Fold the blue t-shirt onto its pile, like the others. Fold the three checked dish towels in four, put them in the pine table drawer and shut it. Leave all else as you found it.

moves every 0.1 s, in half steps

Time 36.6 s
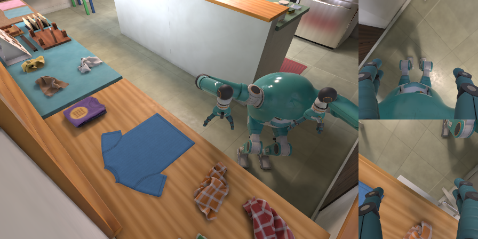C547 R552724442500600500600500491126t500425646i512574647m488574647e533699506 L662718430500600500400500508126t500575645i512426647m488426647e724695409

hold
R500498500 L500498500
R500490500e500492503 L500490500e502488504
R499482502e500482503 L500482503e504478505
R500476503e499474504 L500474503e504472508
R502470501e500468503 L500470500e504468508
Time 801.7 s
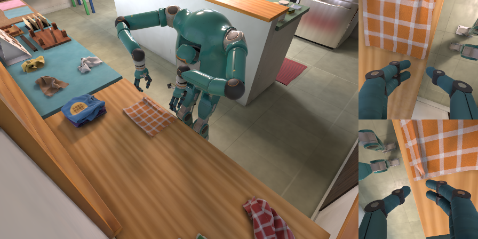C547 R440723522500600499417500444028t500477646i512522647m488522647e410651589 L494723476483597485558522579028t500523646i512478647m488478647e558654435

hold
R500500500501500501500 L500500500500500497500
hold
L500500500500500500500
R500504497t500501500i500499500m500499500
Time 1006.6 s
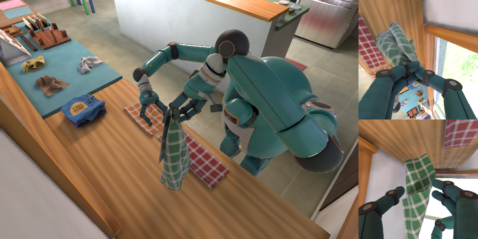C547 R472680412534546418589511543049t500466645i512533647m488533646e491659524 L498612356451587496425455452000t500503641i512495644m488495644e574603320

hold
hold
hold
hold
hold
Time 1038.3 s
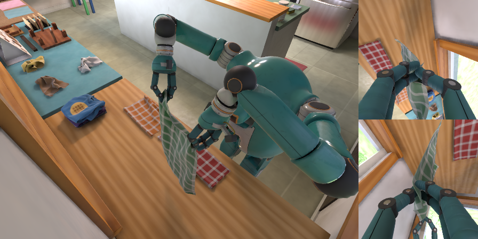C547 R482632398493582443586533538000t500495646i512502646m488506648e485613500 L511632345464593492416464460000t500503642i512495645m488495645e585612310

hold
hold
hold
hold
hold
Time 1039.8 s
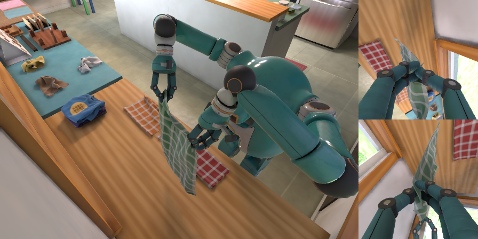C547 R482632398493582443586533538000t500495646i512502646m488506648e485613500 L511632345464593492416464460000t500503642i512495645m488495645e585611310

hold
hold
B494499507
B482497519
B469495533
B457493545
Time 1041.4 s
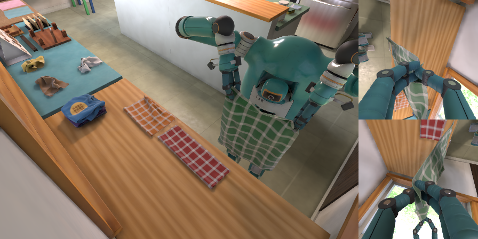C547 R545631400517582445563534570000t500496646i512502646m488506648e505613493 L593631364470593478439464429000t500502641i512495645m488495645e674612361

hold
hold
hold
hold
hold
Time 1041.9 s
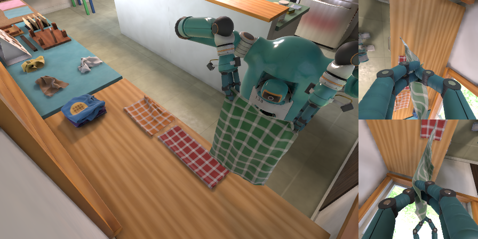C547 R544631399517582445563534570000t500496646i512502646m488506648e505613493 L593631363470593478439464429000t500502641i512495645m488495645e674611360

hold
hold
hold
hold
hold
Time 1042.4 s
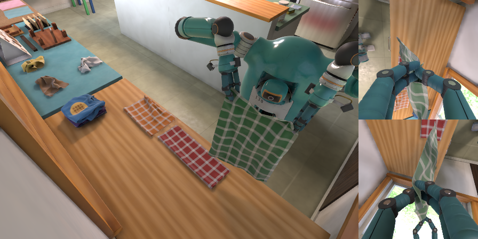C547 R544632399517582445563533570000t500496646i512502646m488506648e505613493 L592632363470593478439464429000t500502641i512495645m488495645e674611360

hold
hold
hold
E509514
E527541
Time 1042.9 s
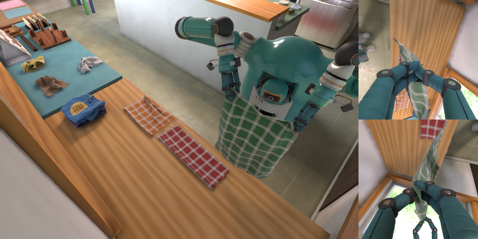C547 R544632399517582445563533570000t500496646i512502646m488506648e505613493 L592632363470593478439464429000t500502641i512495645m488495645e674611360

E547572
E559589
E556585
E539560
hold
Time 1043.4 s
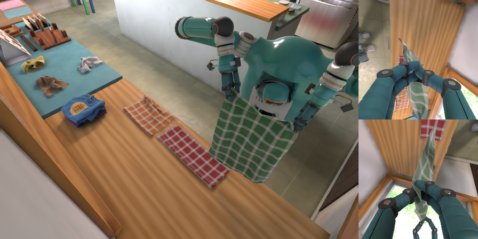C547 R544632399517582445563533570000t500496646i512502646m488506648e505613493 L592632363470593478439464429000t500502641i512495645m488495645e674611360

hold
hold
hold
hold
hold
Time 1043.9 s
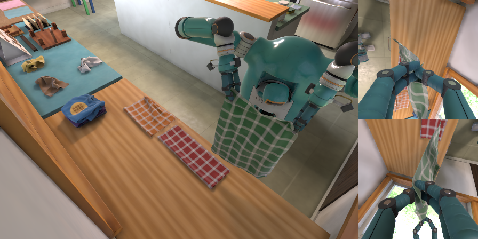C547 R544632399517582445563533570000t500496646i512502646m488506648e505613493 L592632363470593478439464429000t500502641i512495645m488495645e674611360

hold
hold
hold
hold
hold
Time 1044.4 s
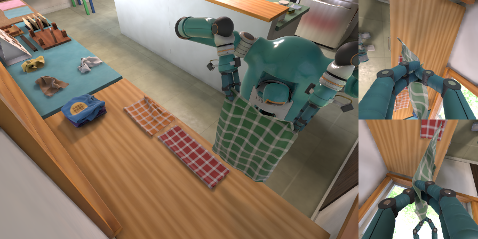C547 R544632399517582445563533570000t500496646i512502646m488506648e505613493 L592632363470593478439464429000t500502641i512495645m488495645e674611360

hold
hold
hold
hold
hold
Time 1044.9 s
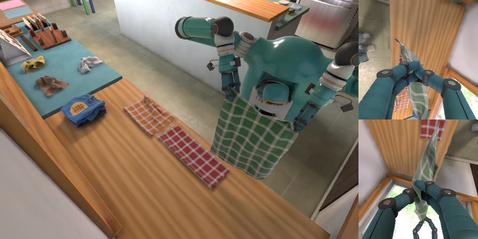C547 R544632399517582445563533570000t500496646i512502646m488506648e505613493 L592632363470593478439464429000t500502641i512495645m488495645e674611360

hold
hold
hold
hold
hold
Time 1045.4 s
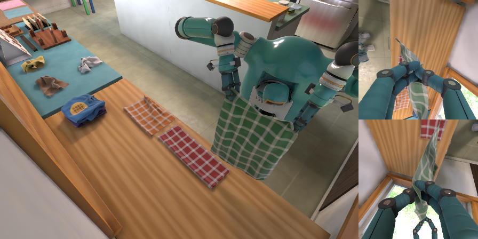C547 R544632399517582445563533570000t500496646i512502646m488506648e505613493 L592632363470593478439464429000t500502641i512495645m488495645e674611360

hold
hold
hold
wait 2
B500499501
B500493507
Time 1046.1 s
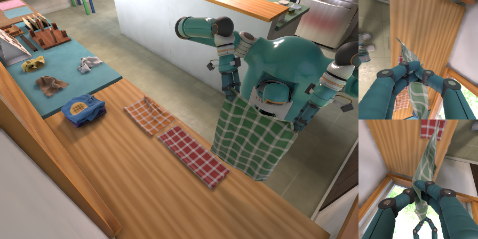C547 R544632399517582445563533570000t500496646i512502646m488506648e505613493 L593632363470593478439464429000t500502641i512495645m488495645e674611360

B500485515
B500479521
B501479522
B501484517
Lm500519489 B500492508
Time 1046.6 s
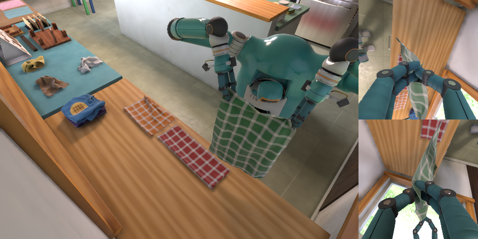C547 R541632399521582446559533574000t500496646i512502646m488506648e496613490 L592631366472593476444464426000t500502641i512495645m488495645e674611369

hold
hold
hold
hold
hold
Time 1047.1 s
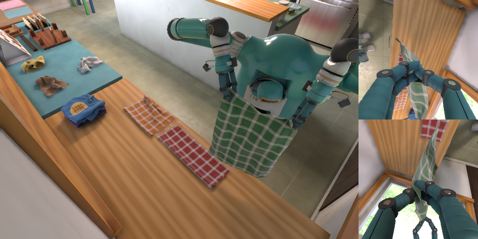C547 R542632399521582447558533574000t500496646i512502646m488506648e496613490 L592632366472593476444464425000t500502641i512495645m488495645e674611369

hold
hold
hold
hold
hold
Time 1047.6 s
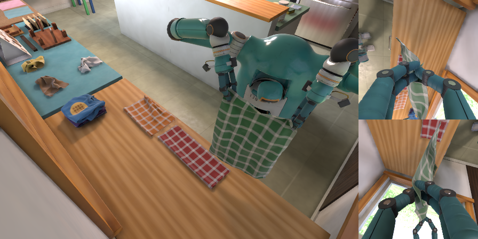C547 R542632399521582447558533574000t500496646i512502646m488506648e496613490 L592632366472593476444464425000t500502641i512495645m488495645e674611369

hold
hold
hold
hold
hold
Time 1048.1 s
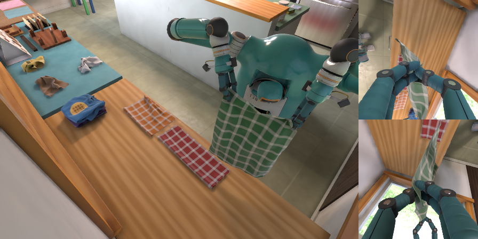C547 R542632399521582447558533574000t500496646i512502646m488506648e496613490 L592632366472593476444464425000t500502641i512495645m488495645e674611369

hold
hold
hold
hold
R544490504500504500500 L537488491498502500500
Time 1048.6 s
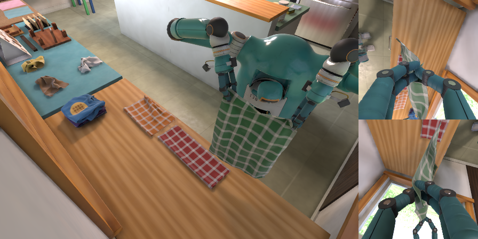C547 R542632399521582446559533574000t500496646i512502646m488506648e496613490 L593631366472593476444464426000t500502641i512495645m488495645e674611369

R582490505502506500500 L571490478500506500500
R598498502504508501500 L584498470502508498500
R591508497504508499500 L577510467504508497500
R579512497504508499500 L568510471502506498500
R573514500506508499500 L560512474501506496500
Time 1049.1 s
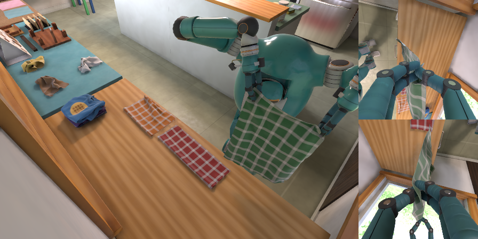C547 R566632399517584448564531570000t500496646i512502646m488506648e503606478 L613632358472594479439465429000t500502641i512495645m488495645e692615371

R569514501504508497500 L559512477501506496500
R565516500504508497500 L555516477504506497500
R555520500504508499500 L547520479504506497500
R549520499504508499500 L539522482501508496500
R538522499506508497500 L532522486501508496500
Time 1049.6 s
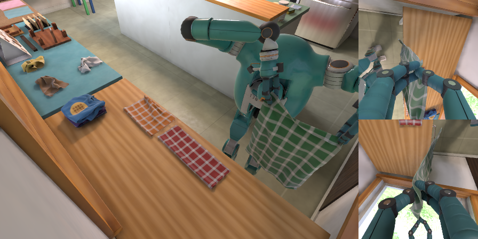C547 R582637398514585450570527566000t500495646i512502646m488506648e511602467 L627637353474595483433469433000t500502641i512495645m488495645e704618375

R531524500506508497500 L526522489502506498500
R520526500504508499500 L519526492502506498500
R514528499504506499500 L511528496501506496500
R506534501504504497500 L506536497503504495500
R500544500505502495500 L500546498503502495500
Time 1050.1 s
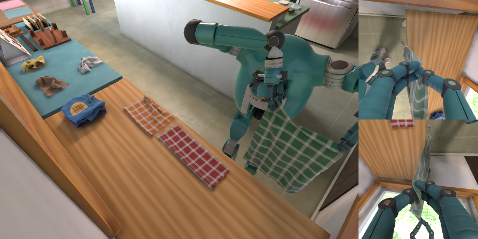C547 R586646398513587452574523563000t500495646i512502646m488506648e514603462 L630645352476596486429473436000t500502642i512495645m488495645e709620377

R498558498505500495500e489526494 L498558498503502495500
R500570498503498495500e488530492 L500568498506500497500
R500576500503498495500 L500578498506500497500
R500576500506498497500 L500578500503500495500
R498548500 L498548500502500498500
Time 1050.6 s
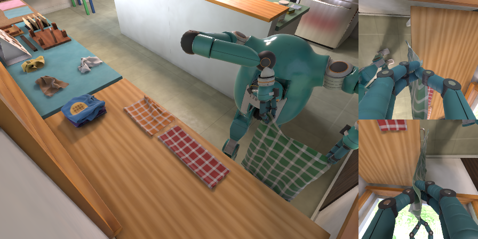C547 R586665398517588456574518565000t500495646i512502646m488506648e511612460 L630664351480597490427478435000t500503642i512495645m488495645e711626377

hold
hold
hold
hold
hold
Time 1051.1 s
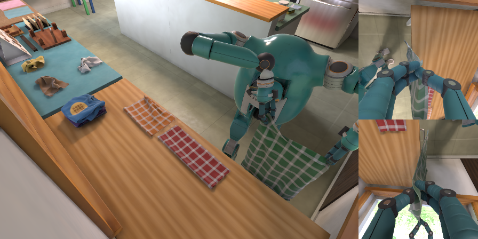C547 R586665398517588456574518565000t500495646i512502646m488506648e511613459 L630665351479597490427478435000t500503642i512495645m488495645e711626377

R500500500 L502502500
L502502502
hold
hold
hold
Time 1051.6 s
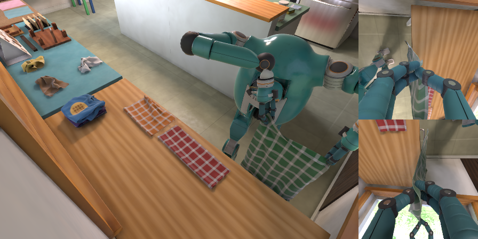C547 R586665398517588456574518565000t500495646i512502646m488506648e511613459 L630665352479597490427478435000t500503642i512495645m488495645e712626377

hold
hold
hold
hold
R500500500500500498500
hold
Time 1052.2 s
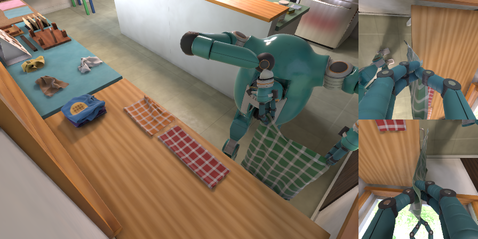C547 R586665398517588456574518565000t500495646i512502646m488506648e511613460 L630665352479597490427478435000t500503642i512495645m488495645e712626377

hold
hold
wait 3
R485504487 L485504487e484500491
R470506473 L472506471e468504482
R461508467 L465508464
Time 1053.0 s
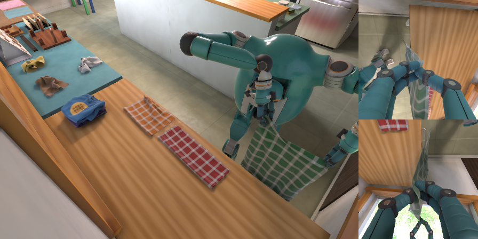C547 R583666395517588456574518565000t500495646i512502646m488506648e510615460 L627666349479597490427478435000t500503642i512495645m488495645e708627375

R463512468 L465512464502500498500
R465512468 L467512466
R465512468 L469512467
R466512470502500498500 L467512468
R466516470 L465514468
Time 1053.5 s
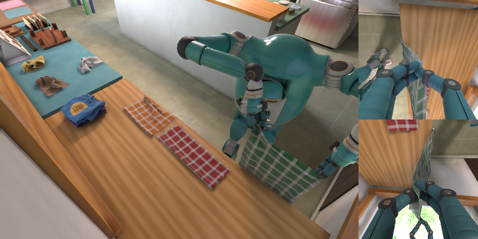C547 R573669387518588457574516565000t500495646i512502646m488506648e507620461 L618669339480598491427479435000t500503642i512495645m488495645e697631369

R465518468498502500500 L465518468498500500500
R467520468496502503500 L467520468496500503500
R467520468 L467520468495500505500
R468522470498500502500 L468524470495500505500
R468526470496500503500 L468528470495500505500
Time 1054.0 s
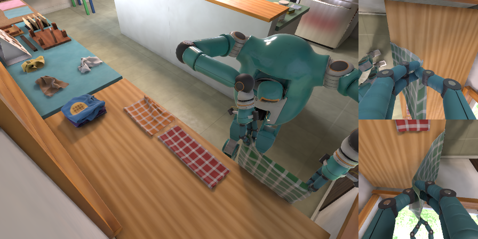C547 R564675378517588456574518564000t500495646i512502646m488506648e506625461 L609674330478597489427476436000t500502642i512495645m488495645e688634366

R467528468496502503500 L468530470
R467530468496502503500 L468530470497498505500
R468532470 L467530468495498505500
R468530470496502503500 L468530470495500505500
R467530468497502505500 L466530470495500505500
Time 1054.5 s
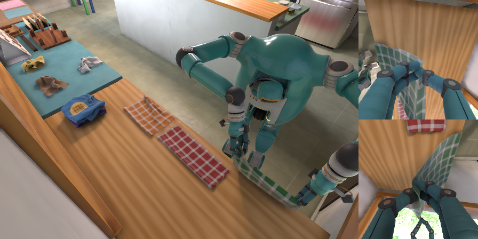C547 R555683370514587453575522563000t500495646i512502646m488506648e506631459 L600683322474595485429471436000t500502641i512495645m488495645e680639364

R467532468497500505500e504512491 L468532470495500505500
R467534468496502503500 L467532468493500505500
R465534468496502503500 L465534468493500507500
R465536468495502505500 L465536468493500507500
R465538468 L465538468493500507500
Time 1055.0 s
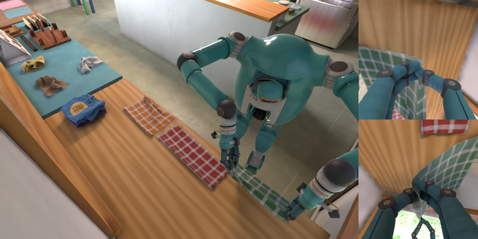C547 R545692361511586450574526562000t500495646i512502646m488506648e507636456 L591692313469593481431464438000t500502641i512495645m488495645e671645363

R467538468494502503500 L465538468491498508500
R467536468495502505500 L468536470491498508500
R468534470 L468532470493500507500
R468530470496502503500 L468530470493500507500
R470526471494502503500 L470528473493500505500
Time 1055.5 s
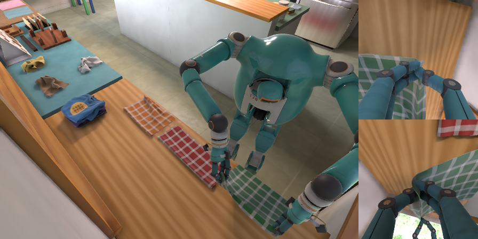C547 R536701352508585447574531560000t500496646i512502646m488506648e510643453 L581701304463589475434455440000t500502641i512495645m488495645e662651364

R470524473495502505500 L473524475493500505500
R475522474 L473520475491500508500
R475518474 L473518477491498508500
R475518476498500502500 L475518476493498507500
R475516478496502503500 L477514478493500507500
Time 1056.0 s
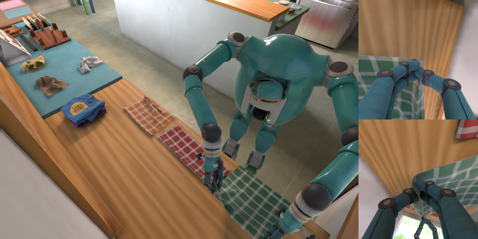C547 R529707345505584445573534559000t500496646i512502646m488506648e514648449 L574707297458585469437448443000t500502641i512495645m488495645e653655366

R480512479496502503500 L480512479493500507500
R487506486 L488508488
hold
hold
hold
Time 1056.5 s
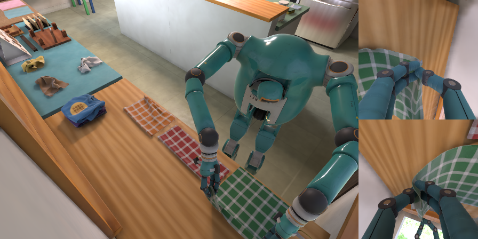C547 R526709342504583444573536558000t500496646i512502646m488506648e516650448 L571709295455583467439444444000t500502641i512495645m488495645e650656367

hold
hold
hold
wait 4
R510500510 L510500508502500498500
R523500522502500500500 L519500517
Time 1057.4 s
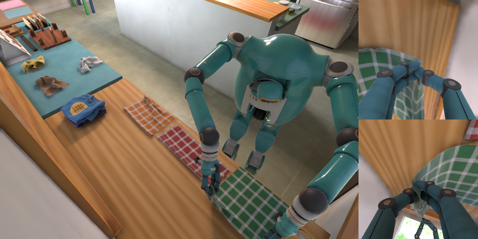C547 R527709344504583444573536558000t500496646i512502646m488506648e515649448 L572709296456583467438445444000t500502641i512495645m488495645e651656366

R527500525504500501500 L525502522504500497500
R529500525504500501500 L525502522504500497500
R527502525504500499500 L523502522504500497500
R525504526504500499500 L523504522504500497500
R527504525 L525504522504500497500
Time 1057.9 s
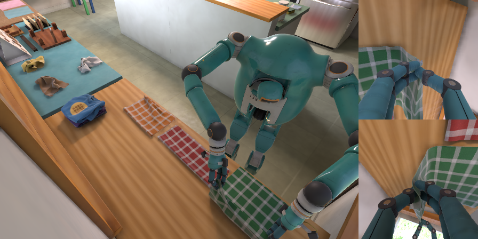C547 R535709350503585447573534559000t500496646i512502646m488506648e512647451 L579710302458585469437448442000t500502641i512495645m488495645e662656365

R529502525502500502500 L525502522504500497500
R530504527504500501500 L525504522504502497500
R530506527 L525506522
R530508527502500502500 L525508524502500498500
R532510529e496490503 L527510523
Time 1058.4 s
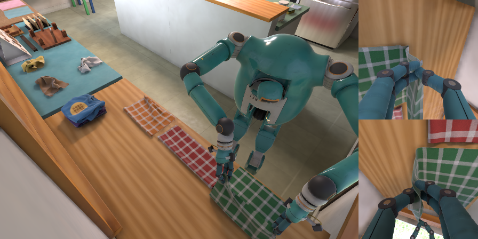C547 R543711358502586449573534559000t500496646i512502646m488506648e510646453 L586711308460587471436451442000t500502641i512495645m488495645e671656364

R532510527502500502500 L526512521502500498500
R531510525 L526512521
R529514525502500502500 L525514522504500499500
R527516525 L525514522504500499500
R529516525502500502500 L525514522
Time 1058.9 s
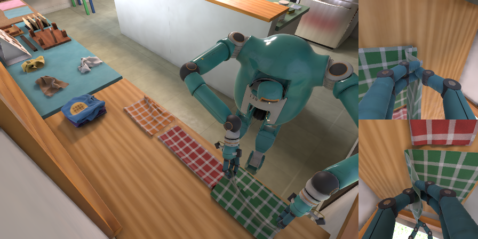C547 R551715365501586450573534560000t500496646i512502646m488506648e510645453 L593715314461588472435453441000t500502641i512495645m488495645e680657365

R529516523 L524516520
R527520523501502504500 L522520518
R525522522 L524524518
R525524522501502504500 L522524518
R524526520 L522524518
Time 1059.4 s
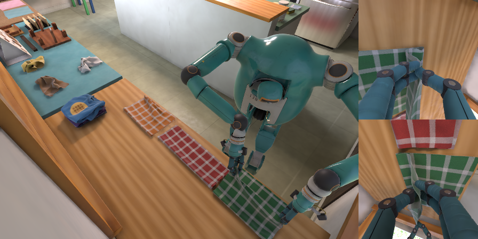C547 R558720371498587450572536559000t500496646i512502646m488506648e511649452 L599720319461588472435452441000t500502641i512495645m488495645e688659367

R524526518501500504500 L521526516
R522526518 L521528514
R520526519499502504500e509512492 L519528515
R520528519499502506500 L518528517498500500500
R519528517497502507500 L517528515498500502500
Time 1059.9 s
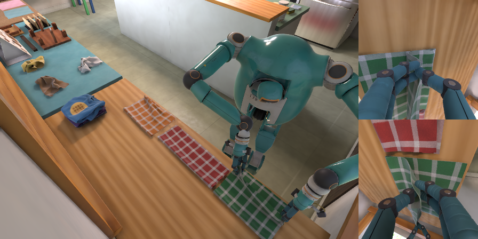C547 R564728375494586450571539558000t500496646i512502646m488506648e514653450 L604728324461588472435452441000t500502641i512495645m488495645e693661369

R517528515497502507500 L517528513498500502500
R517530515499502506500 L515530513498500502500
R515528513499502506500 L514528511498500502500
R510518508 L509518506
hold
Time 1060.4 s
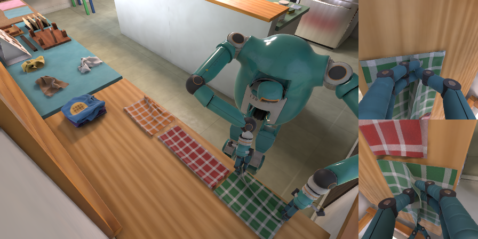C547 R567734378489585448570543557000t500496646i512502646m488506648e517659448 L607734326459586471436450442000t500502641i512495645m488495645e697664371

hold
hold
L500502500
hold
R500500502 L500500500
R501502504
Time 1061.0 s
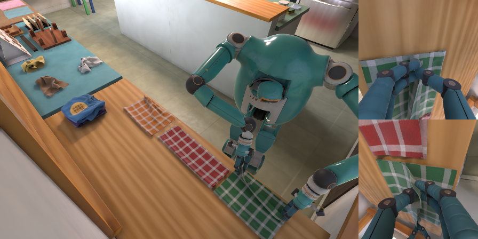C547 R568734379489585449570543557000t500496646i512502646m488506648e517659448 L607734326459587471436450442000t500502641i512495645m488495645e697664371

R501502506
R501502504
hold
hold
R504506501498500502500 L507506505
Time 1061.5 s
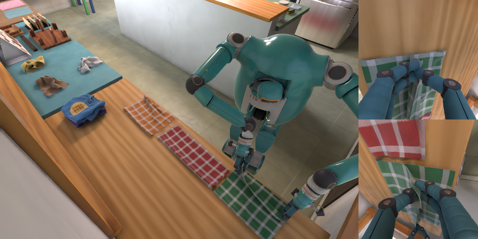C547 R568735379489585448570543556000t500496646i512502646m488506648e517659449 L607734327459587471436450442000t500502641i512495645m488495645e697664371

R509510504496500503500 L512512512e511496504
R509514506496500503500 L517516513
R509512506496502503500 L514512511498500500500
R509514506497502505500 L515516513
R509514504 L515514513
